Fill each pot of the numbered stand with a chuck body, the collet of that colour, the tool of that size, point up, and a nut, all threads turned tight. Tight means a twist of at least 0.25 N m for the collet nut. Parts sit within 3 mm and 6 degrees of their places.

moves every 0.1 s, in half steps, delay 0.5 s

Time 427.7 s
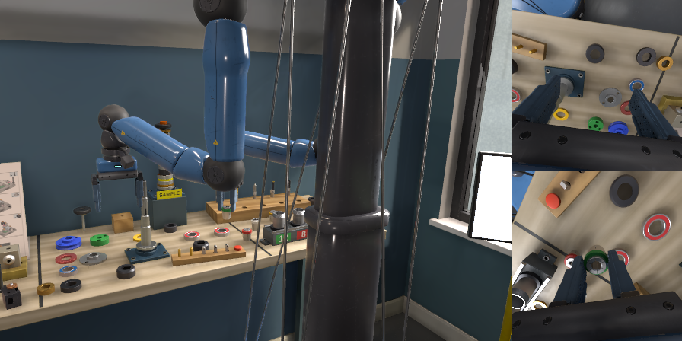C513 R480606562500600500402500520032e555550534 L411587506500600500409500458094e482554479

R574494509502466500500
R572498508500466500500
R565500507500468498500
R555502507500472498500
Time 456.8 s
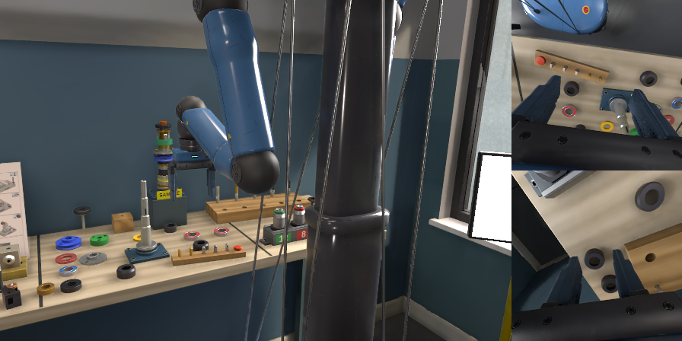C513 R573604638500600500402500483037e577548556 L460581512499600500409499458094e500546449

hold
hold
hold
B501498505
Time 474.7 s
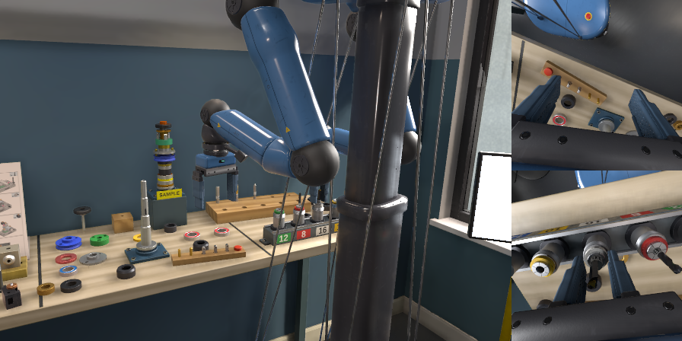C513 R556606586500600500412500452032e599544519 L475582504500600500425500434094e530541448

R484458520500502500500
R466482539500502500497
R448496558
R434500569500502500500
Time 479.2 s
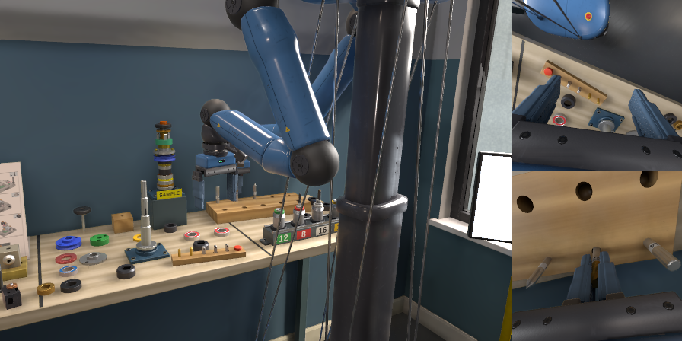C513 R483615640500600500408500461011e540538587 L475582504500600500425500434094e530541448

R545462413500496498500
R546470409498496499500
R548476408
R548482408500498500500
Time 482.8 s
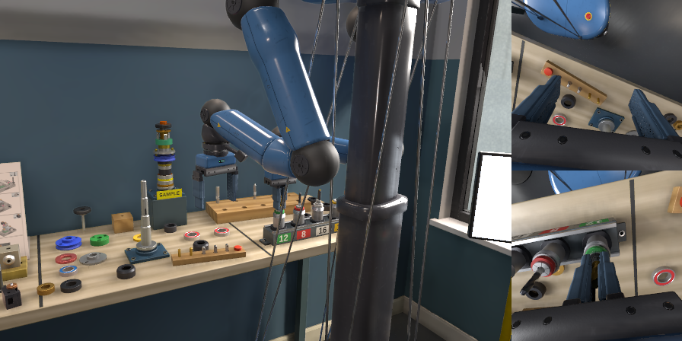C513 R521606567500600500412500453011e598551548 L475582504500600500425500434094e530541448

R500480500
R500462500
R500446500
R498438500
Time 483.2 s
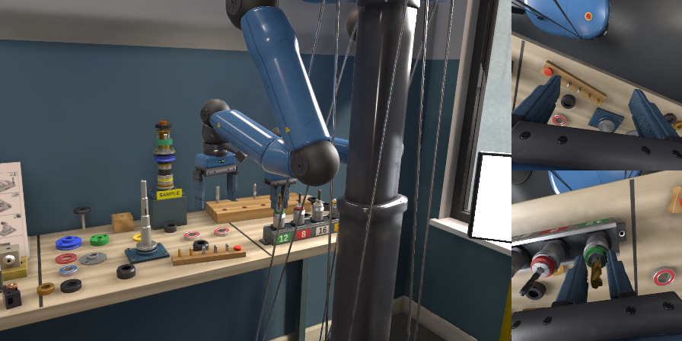C513 R521606567500600500412500453028e598551548 L475582504500600500425500434094e530541448

R488448511
R475460524500498500500
R455470544
R437474562
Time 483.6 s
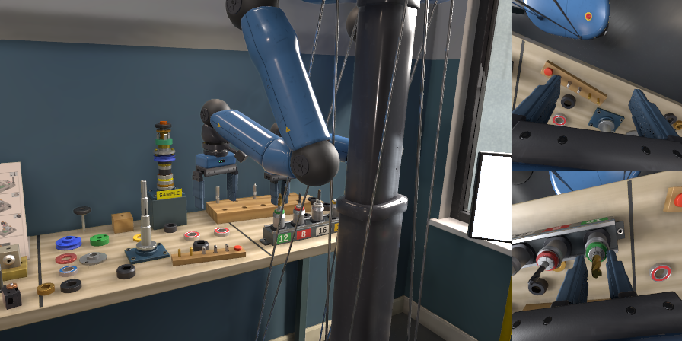C513 R521600567500600500412500453028e598551548 L475582504500600500425500434094e530541448

R430484568500498500500
R428494569
R428494571502498500500
R428488571502498500500
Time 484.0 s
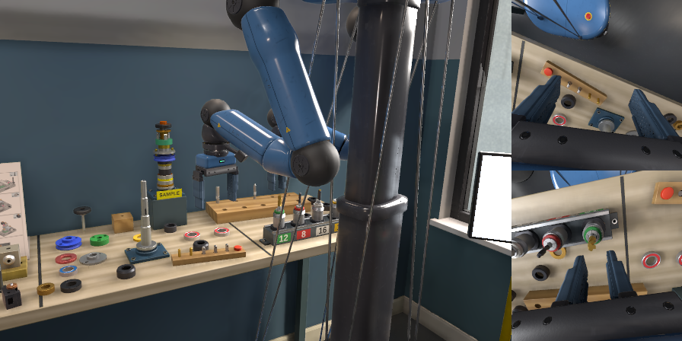C513 R517590571500600500412500452028e593552549 L475582504500600500425500434094e530541448

R430484568500498500500
R430484568
R428490571500498502500
R428496571
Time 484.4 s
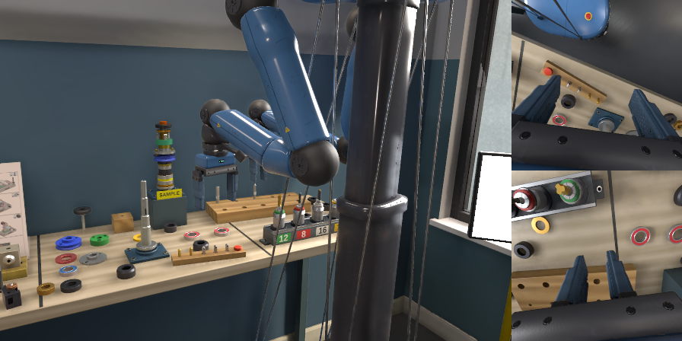C513 R502587586500600500413500451028e574553555 L475582504500600500425500434094e530541448

R435500563502498500500
R445502552
R463502536500498502500
R480502521
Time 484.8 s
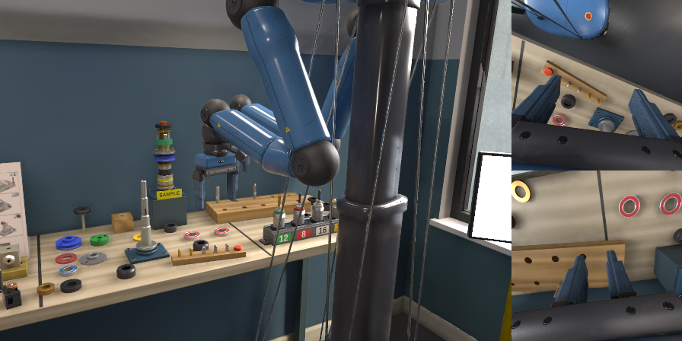C513 R486584601500600499413500450028e555550565 L475582504500600500425500434094e530541448

R494502508
hold
R500500498
hold
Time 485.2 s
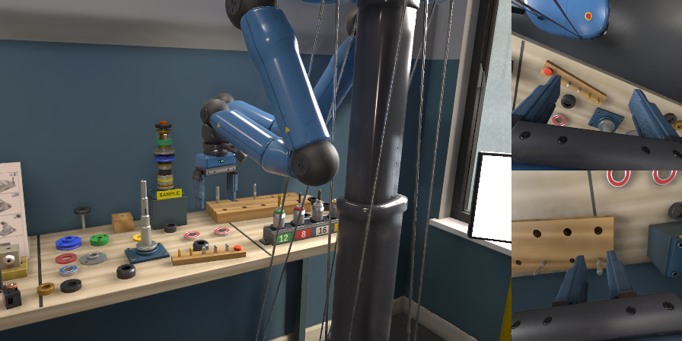C513 R472584614501600500414501449028e540543574 L475582504500600500425500434094e530541448

hold
hold
B500499495
B499496481
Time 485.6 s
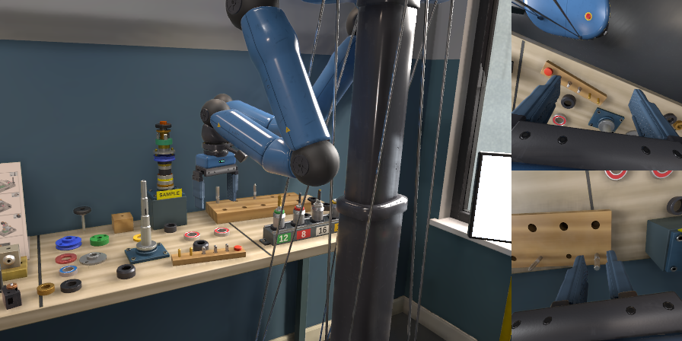C513 R471585616500600500414500448028e538541576 L475582504500600500425500434094e530541448

B497492464
B495489450
B495488443
B496488445
B497490455
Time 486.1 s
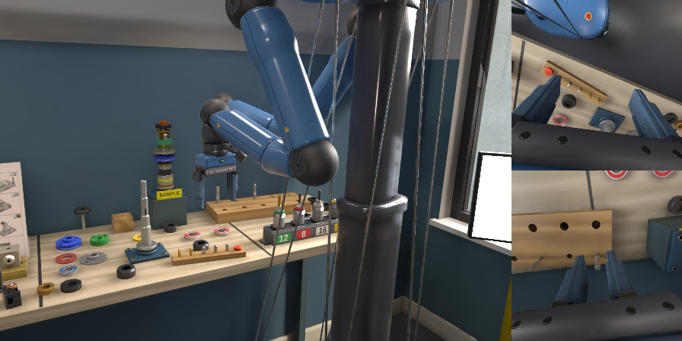C513 R472585617500600500414500449028e539541576 L475582505500600500424500435094e530541448

B497494471
hold
hold
hold
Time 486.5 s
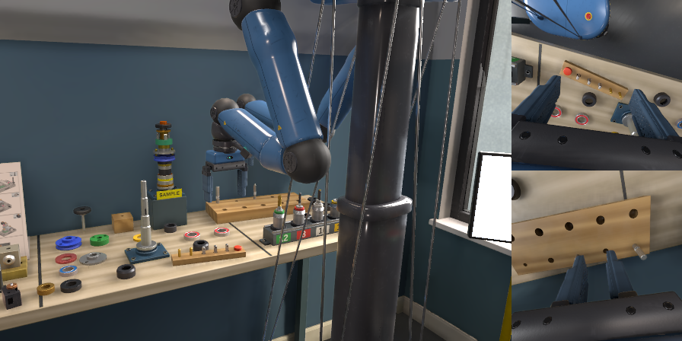C513 R496585630500600500407500463028e553541579 L481582518500600500415500447094e527541453

hold
hold
hold
hold
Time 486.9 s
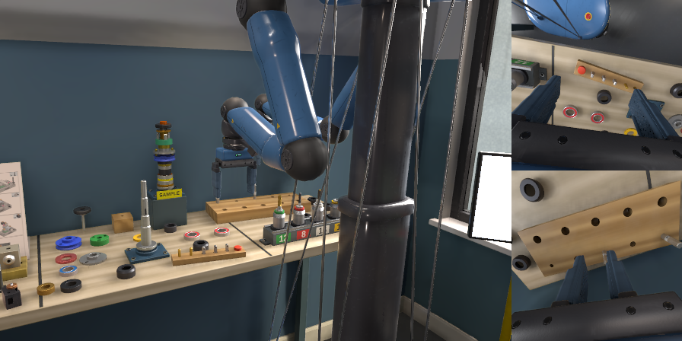C513 R508585634499600500405499470028e564541579 L486582524499600500412499453094e525541457

hold
hold
hold
R500502500 L500502500
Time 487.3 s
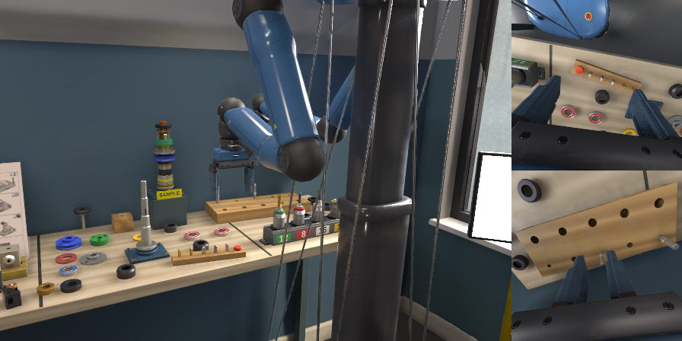C513 R507585634500600500405500470028e563541579 L485582523500600500412500453094e525541456

R502510501e500510500 L500510500e500510500
R502524501e500524500 L502522500e500526500
R500536500e500538500 L502536500e500538500
R500546498e500542500 L500548500e500542498
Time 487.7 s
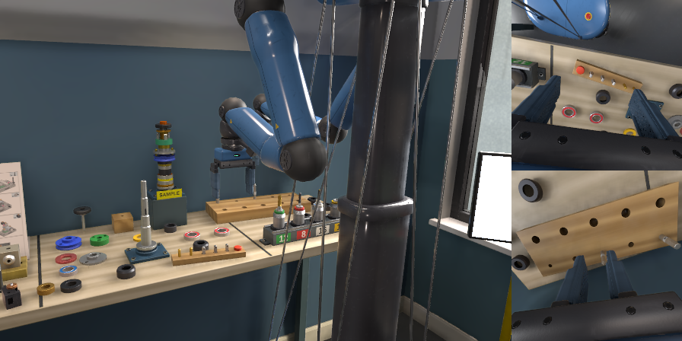C513 R507585634500600500405500470028e563541579 L485582523500600500412500453094e525541456

R498552499e501544498 L498554500e501540498
R498548500e500542500 L498546500e500540500
R500540500e500540500 L500538500e500540500
R502536500e500540500 L502536500e500540500
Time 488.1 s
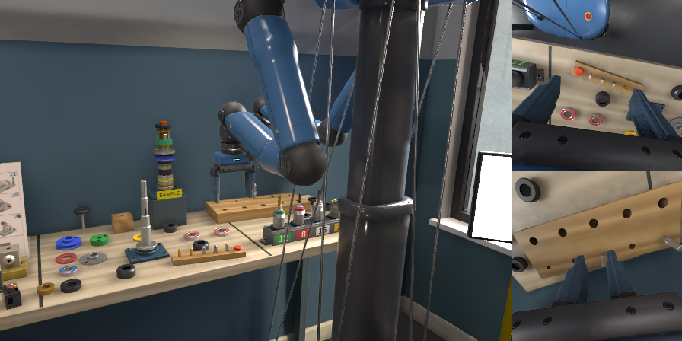C513 R507589634500600500405500470028e563544579 L485586523500600500412500453094e525543456

R502538500e500540500 L502538500e500540500
R500538500e500540500 L500538500e500540500
R500538500e500540500 L500538500e500540500
R500538500e500540500 L500540500e500540500
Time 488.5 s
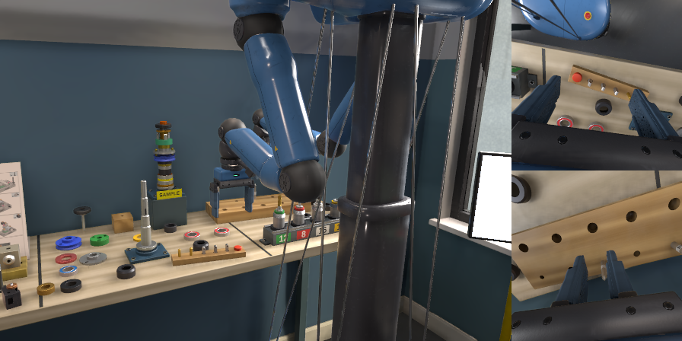C513 R507599634500600500405500470028e563553579 L485597523500600500412500453094e525552456

R500532500e498540500 L500532500e499542502
R500518500e499530502 L500518500e499534502
hold
R500500500
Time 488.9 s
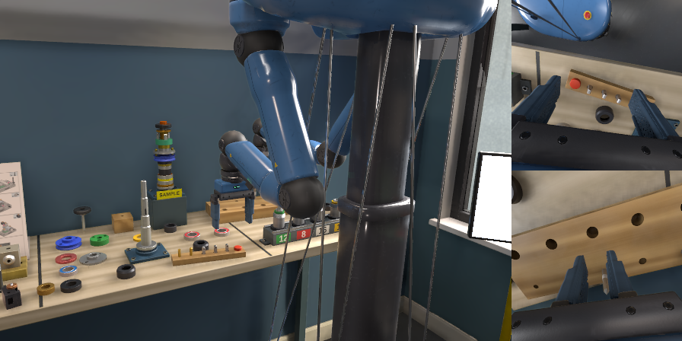C513 R507608634500600500405500470028e564562579 L485605523500600500412500453094e525561456

hold
hold
hold
R499484504500498500500
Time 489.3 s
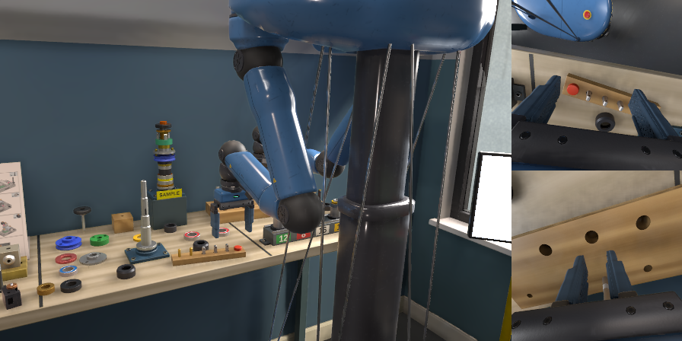C513 R507614634500600500405500470028e563570579 L485611523500600500412500453094e525570456

R495466514500496500500
R487456532500492500500
R481458550500490500500
R477472557500490500500
R480490552500492500500
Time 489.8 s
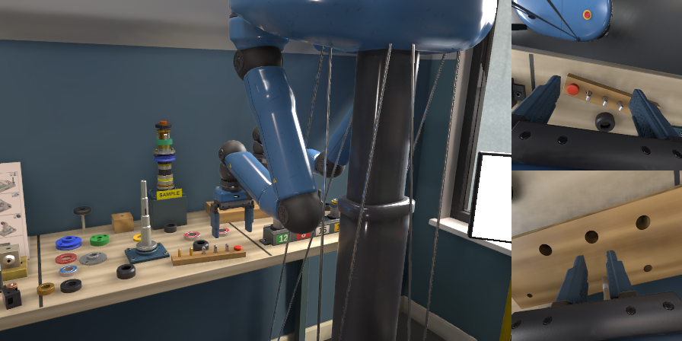C513 R507614634500600500405500470028e563570579 L485611523500600500412500453094e525570456

R487500532
R495504514502498500500
hold
hold
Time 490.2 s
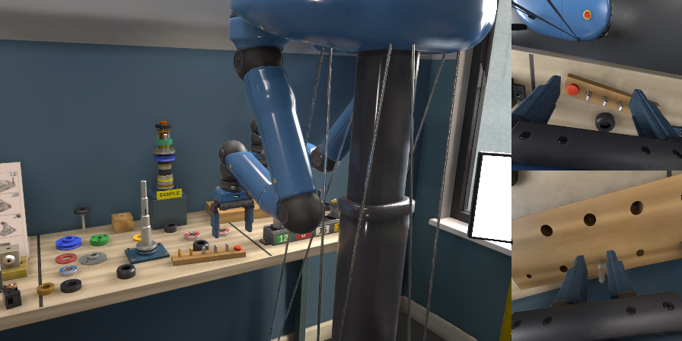C513 R504605640500600500406500465028e559566585 L485611523500600500412500453094e525570456

hold
hold
R500510500 L498498519500500500460
R500520500 L497496540500500500460
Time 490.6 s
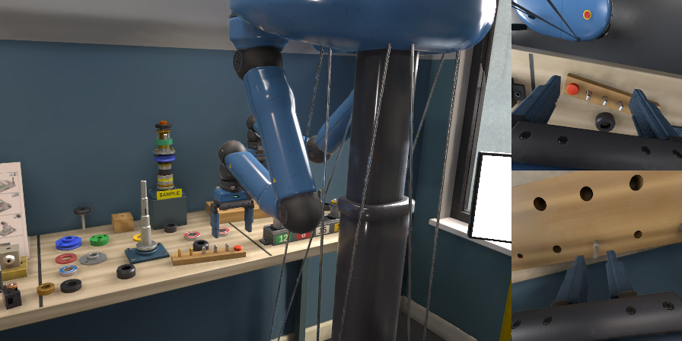C513 R501605648500600500408500461028e555560591 L485611524500600500412500453094e525570456

R500530500 L494500563500502500460
R500536500 L491506582
R500538500 L490516595500502498460
R500538502 L491522599500502498460
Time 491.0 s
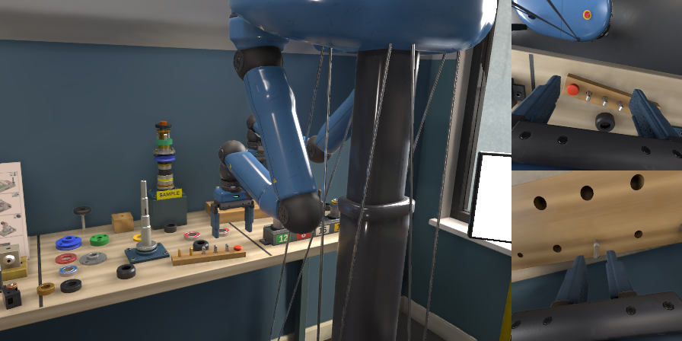C513 R501605648500600500408500461028e555560591 L485611523500600500412500453094e525570456

R502532500 L491520599500502500460
R502524500498500500472 L491514599502502500460
R500514500 L491508601502502500500
L489502601502502500500
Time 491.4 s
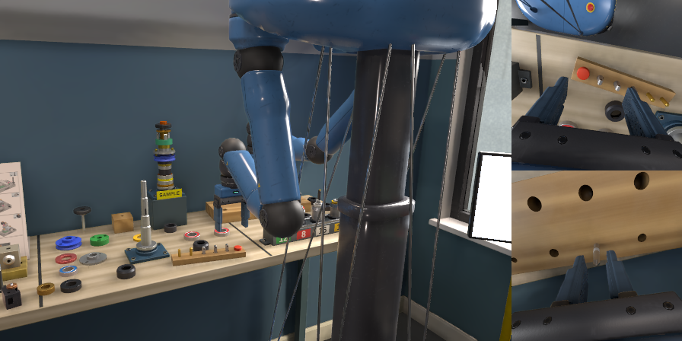C513 R501610648500600500408500461028e556561590 L484611536499600500411500454068e514576466

L489496601
L491492601500502500500
L491486601500504502500
L489480599
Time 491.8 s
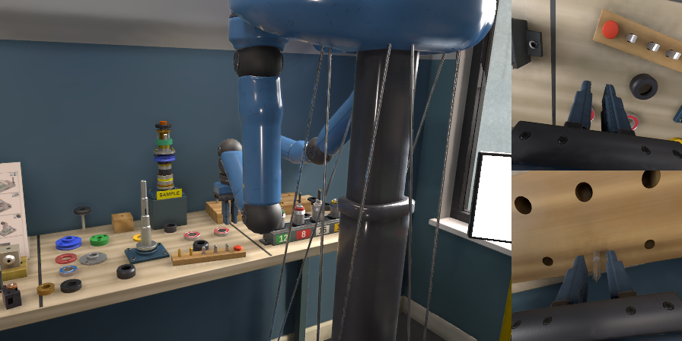C513 R501618648500600500408500461028e556561590 L481616558500600499411500455010e504582486

L490484597502502500500
L490492597502502500500
L491500599502502500500
L491506601502502500500
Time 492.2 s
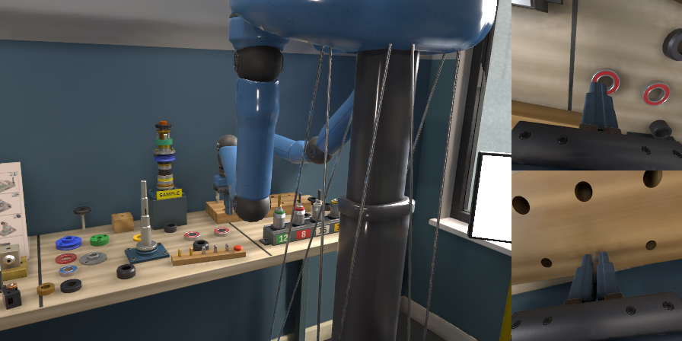C513 R501618648500600499408500461009e556561590 L479616581500600499410500457000e498582508

L491510601502502500500
L491512599502502500500
L490516587500502500500
L492518570
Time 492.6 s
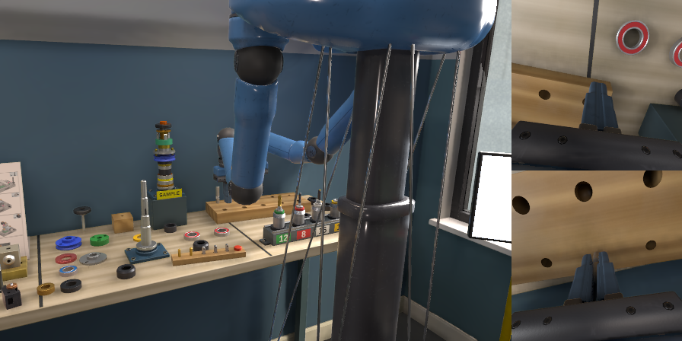C513 R501618648500600499408500461009e556561590 L476613603500600499409500458000e494577529

L496516544502502501500
L498516519
L499522504
L498528500
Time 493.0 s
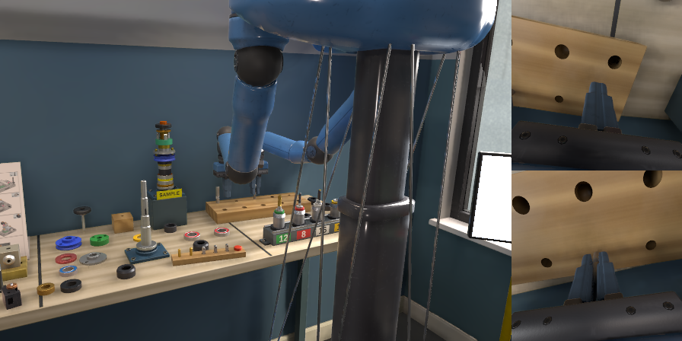C513 R501618648500600499408500461009e556561590 L474615625500600500408500460000e490566548

L500528498
L500524498
L500520500
L500520500
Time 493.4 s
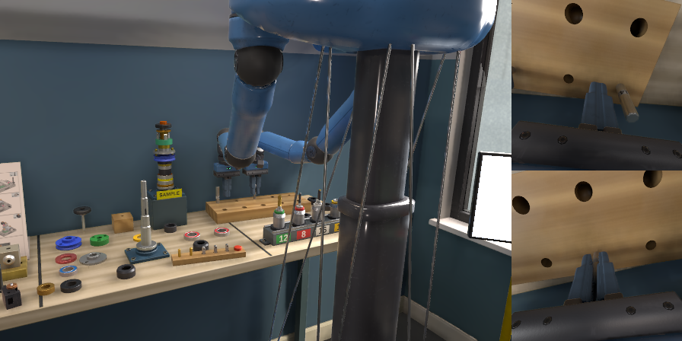C513 R501618648500600499408500461009e556561590 L473619636500600499408500461000e489558558

L500526498
R500498498500500500500 L500530498
L500532498
hold
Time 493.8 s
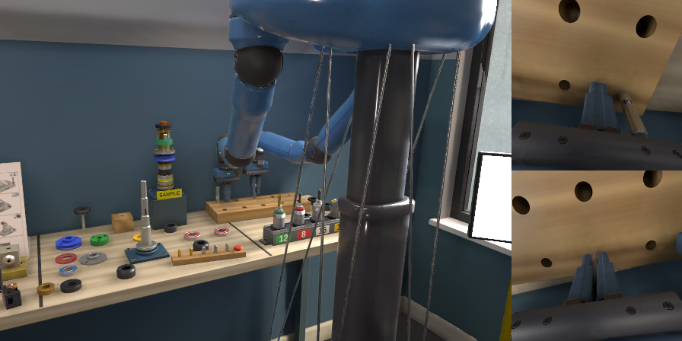C513 R501618648500600499408500461009e556561590 L473624636500600500408500461000e489558558

hold
R498496500
R498492500
R498490500
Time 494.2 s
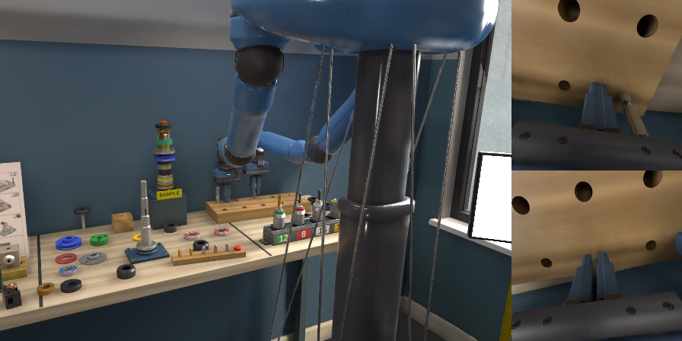C513 R501618648500600500408500461009e556561590 L473624636500600500408500461000e488557559

R496486501
R496484501
R497480503
hold
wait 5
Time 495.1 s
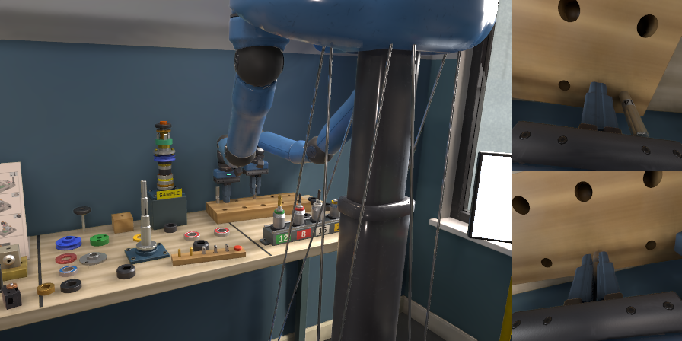C513 R501618648500600500408500461009e556561590 L473624636500600500408500461000e489557559

hold
hold
hold
hold
hold
R497480503
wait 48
R496482501
hold
hold
hold
hold
hold
hold
hold
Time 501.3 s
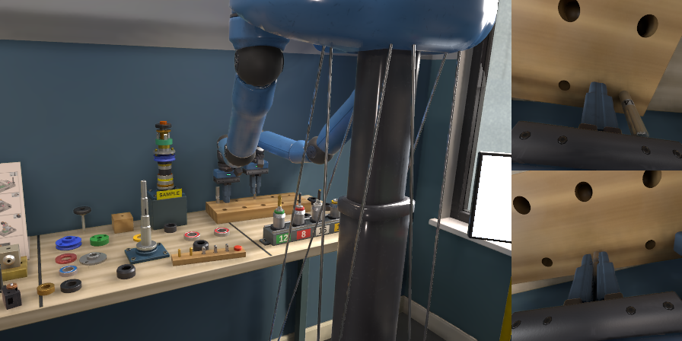C513 R501618648500600500408500461009e556561590 L473624636500600500408500461000e489557559

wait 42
R496484501
hold
hold
hold
hold
hold
hold
hold
hold
hold
hold
hold
hold
hold
hold
hold
hold
hold
hold
hold
hold
R496484501
hold
hold
hold
hold
hold
hold
hold
hold
hold
hold
hold
R496484501
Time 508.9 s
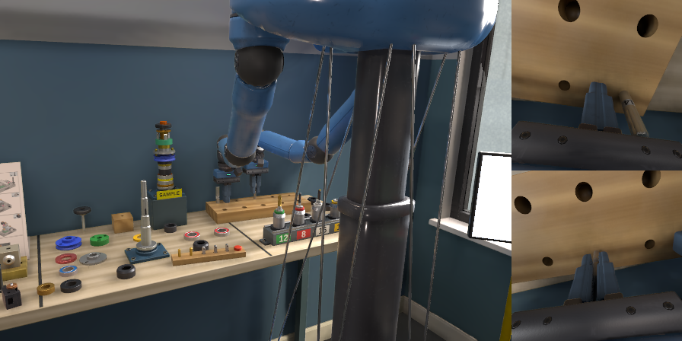C513 R501617648500600500408500461009e556561590 L473624636500600500408500461000e489557559

hold
hold
hold
hold
hold
hold
hold
hold
hold
hold
hold
hold
hold
R496484501
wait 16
R496484501
hold
hold
hold
hold
hold
hold
hold
hold
hold
hold
hold
hold
hold
hold
hold
R496484501
hold
hold
hold
hold
hold
hold
hold
hold
hold
hold
R496484501
hold
hold
hold
hold
hold
hold
hold
hold
hold
hold
hold
R496484501
hold
hold
hold
hold
hold
hold
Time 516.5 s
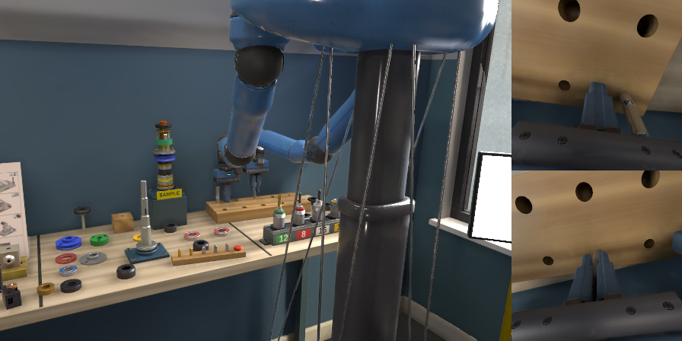C513 R501617648500600500408500461009e556561590 L473624636500600500408500461000e488557559

hold
hold
hold
hold
hold
hold
hold
R496484501
hold
hold
hold
hold
hold
hold
hold
hold
hold
hold
hold
hold
R496484501
hold
hold
hold
hold
hold
hold
hold
hold
hold
hold
hold
R496484501
hold
hold
hold
hold
hold
hold
hold
hold
hold
hold
hold
hold
R496484501
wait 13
R496484501
hold
hold
hold
hold
hold
hold
hold
hold
hold
hold
hold
R496484501
hold
hold
hold
hold
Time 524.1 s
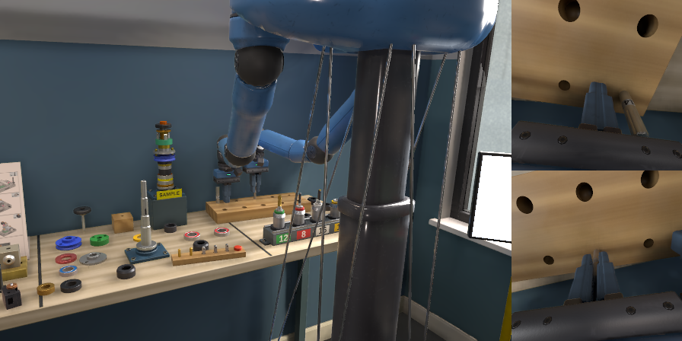C513 R501616648500600500408500461009e556561590 L473624636500600500408500461000e489557559

hold
hold
hold
hold
hold
hold
hold
hold
R496484501
hold
hold
hold
hold
hold
hold
hold
hold
hold
hold
hold
hold
hold
R496484501
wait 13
R496484501
hold
hold
hold
hold
hold
hold
hold
hold
hold
hold
hold
R496484501
hold
hold
hold
hold
hold
hold
hold
hold
hold
hold
hold
R496484501
hold
hold
hold
hold
hold
hold
hold
hold
hold
hold
hold
R496484501
hold
hold
hold
hold
hold
hold
hold
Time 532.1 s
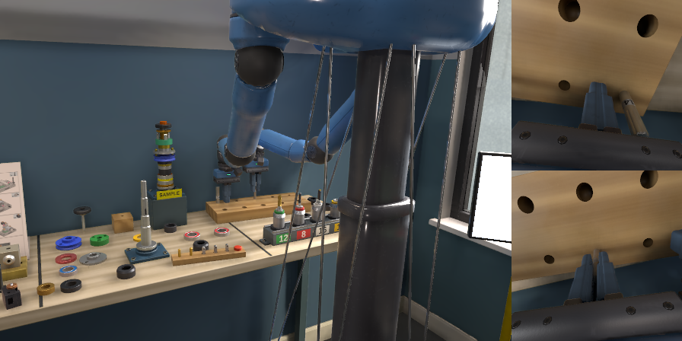C513 R501616648500600500408500461009e556561590 L473624636500600500408500461000e488557559

hold
hold
hold
hold
hold
R496484501
hold
hold
hold
hold
hold
hold
hold
hold
hold
R496484501
hold
hold
hold
hold
hold
hold
hold
hold
hold
R496484501
hold
hold
hold
hold
hold
hold
hold
hold
hold
R496484501
hold
hold
hold
hold
hold
hold
hold
hold
hold
R496484501
hold
hold
hold
hold
hold
hold
hold
hold
hold
R496484501
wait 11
R496484501
hold
hold
hold
hold
hold
hold
hold
hold
hold
hold
R496484501
hold
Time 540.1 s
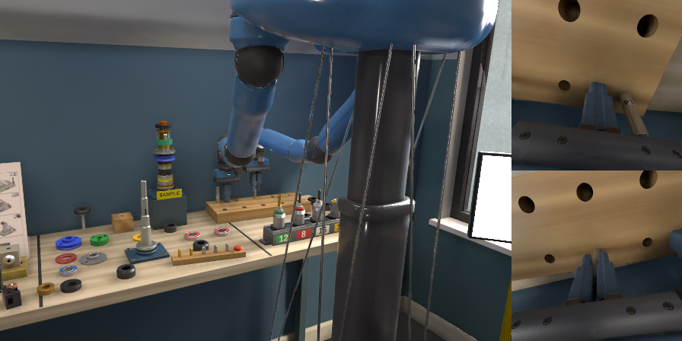C513 R501615648500600500408500461009e556561590 L473624636500600500408500461000e488557559

hold
hold
hold
hold
hold
hold
hold
hold
hold
R496484501
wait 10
R496484501
hold
hold
hold
hold
hold
hold
hold
hold
hold
R496484501
hold
hold
hold
hold
hold
hold
hold
hold
hold
R496484501
hold
hold
hold
hold
hold
hold
hold
hold
hold
R496484501
hold
hold
hold
hold
hold
hold
hold
hold
hold
R496484501
hold
hold
hold
hold
hold
hold
hold
hold
hold
R496484501
hold
hold
hold
hold
hold
hold
hold
hold
hold
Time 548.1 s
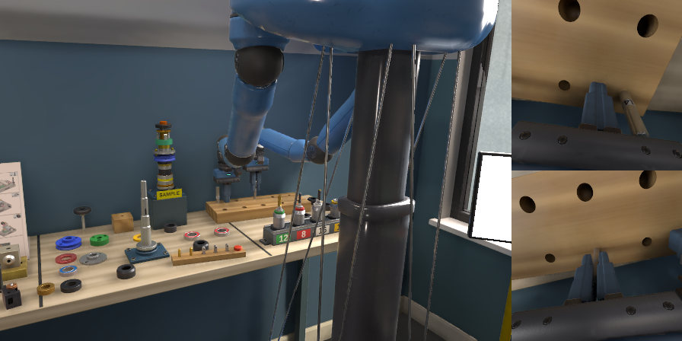C513 R501614648500600500408500461009e556561590 L473624636500600500408500461000e488557559

hold
R496484501
hold
hold
hold
hold
hold
hold
hold
hold
hold
R496484501
hold
hold
hold
hold
hold
hold
hold
hold
hold
R496484501
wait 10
R496484501
hold
hold
hold
hold
hold
hold
hold
hold
hold
R496484501
hold
hold
hold
hold
hold
hold
hold
hold
R496484501
hold
hold
hold
hold
hold
hold
hold
hold
R496484501
hold
hold
hold
hold
hold
hold
hold
hold
R496484501
hold
hold
hold
hold
hold
hold
hold
hold
hold
R496484501
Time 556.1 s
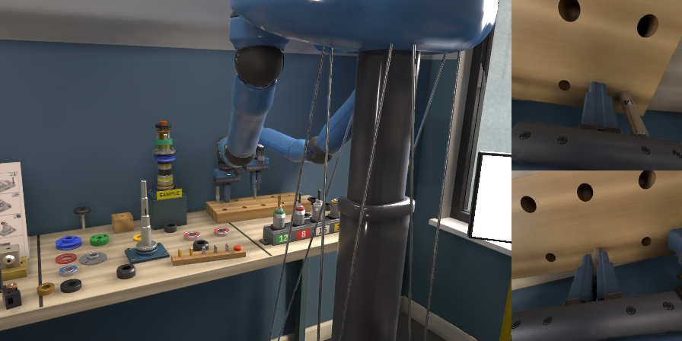C513 R501614648500600500408500461009e556561590 L473624636500600500408500461000e488557559

hold
hold
hold
hold
hold
hold
hold
hold
R496484501
hold
hold
hold
hold
hold
hold
hold
hold
hold
hold
R496484501
hold
hold
hold
hold
hold
hold
hold
hold
hold
hold
R496484501
hold
hold
hold
hold
hold
hold
hold
hold
hold
hold
R496484501
hold
hold
hold
hold
hold
hold
hold
hold
hold
hold
R496484501
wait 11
R496484501
hold
hold
hold
hold
hold
hold
hold
hold
hold
hold
R496484501
hold
hold
hold
hold
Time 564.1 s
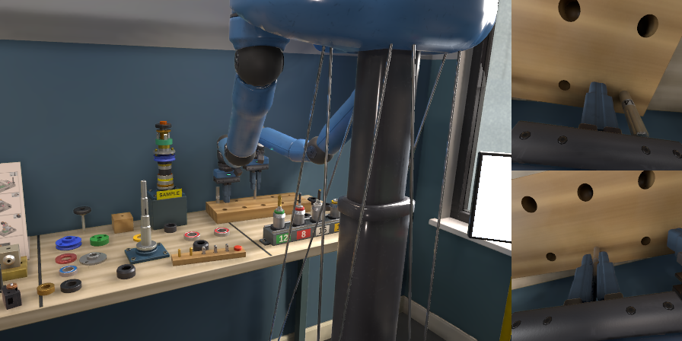C513 R501613648500600501408500461009e556561590 L473624636500600500408500461000e488557559

hold
hold
hold
hold
hold
hold
hold
R496484501
hold
hold
hold
hold
hold
hold
hold
hold
hold
hold
hold
hold
R496484501
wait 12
R496484501
hold
hold
hold
hold
hold
hold
hold
hold
hold
hold
hold
R497484503
hold
hold
hold
hold
hold
hold
R496484501
hold
hold
hold
hold
hold
hold
hold
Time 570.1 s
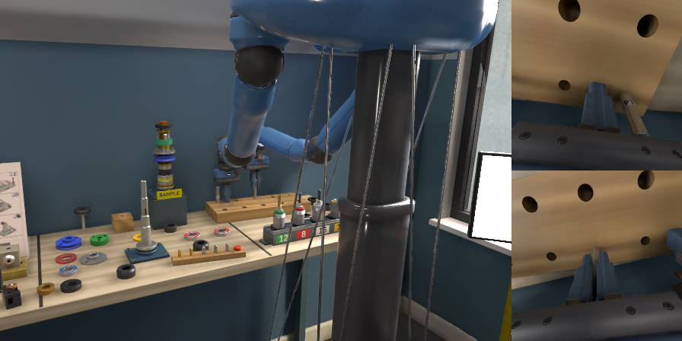C513 R501613648500600501408500461009e556561590 L473624636500600500408500461000e488557559

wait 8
R497484503
hold
hold
hold
hold
hold
hold
R496484501
hold
hold
hold
hold
hold
hold
R498492500
R500498500498500500511
R500500500
hold
hold
R499504502
hold
hold
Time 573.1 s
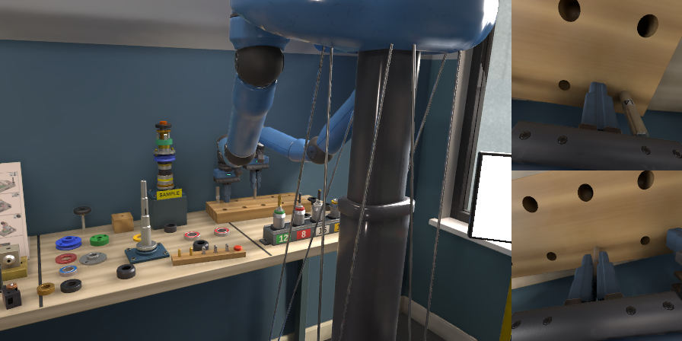C513 R502613648499600501408500461009e556561590 L473624636500600500408500461000e488556559

R497506505
hold
hold
R497504505
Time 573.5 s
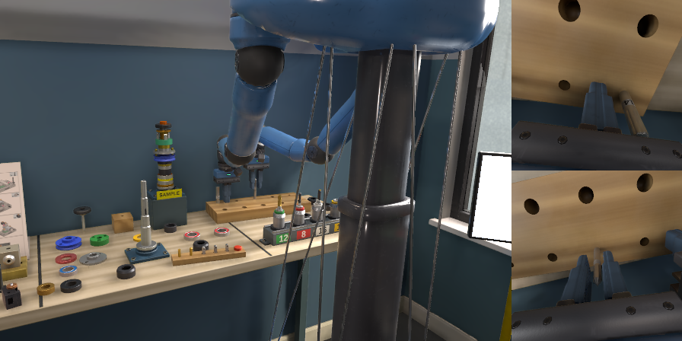C513 R502612647499600500408500461020e556561590 L473624636500600500408500461000e488556559

hold
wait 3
R496504507
R494506510
hold
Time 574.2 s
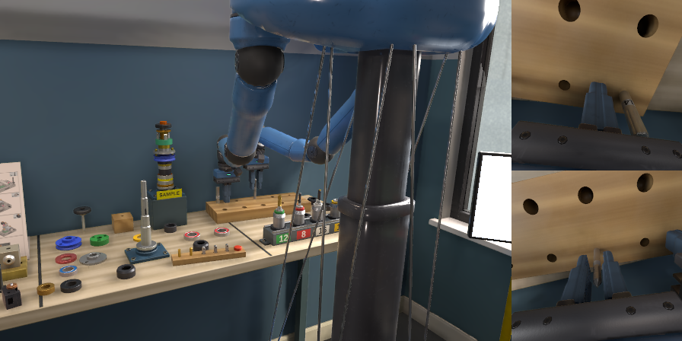C513 R502613647500600500408500461020e556561590 L473624636500600500408500461000e488556559

R498506507
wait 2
R497502505500500498480
hold
R497502505
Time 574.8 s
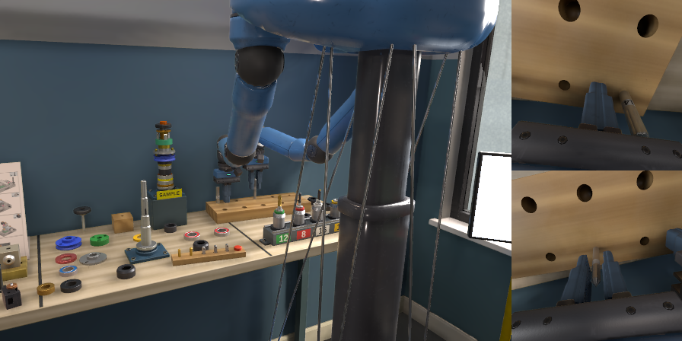C513 R501613648500600500408500461020e556561591 L473624636500600500408500461000e488556559

hold
hold
R497500505
R495498505
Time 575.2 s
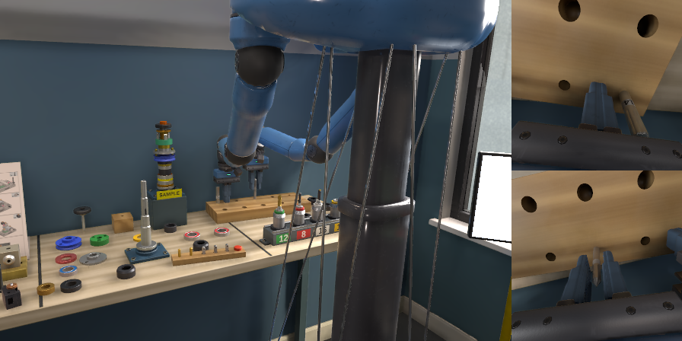C513 R501613648500600500408500461020e555560591 L473624636500600500408500461000e488556559

R495494505
R495492505
R495488505
R493486506
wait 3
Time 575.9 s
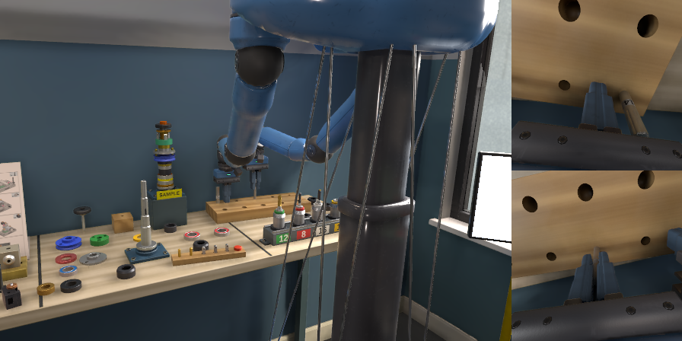C513 R501613648501600500408500461009e555560591 L473624636500600500408500461000e488556559

hold
hold
hold
hold
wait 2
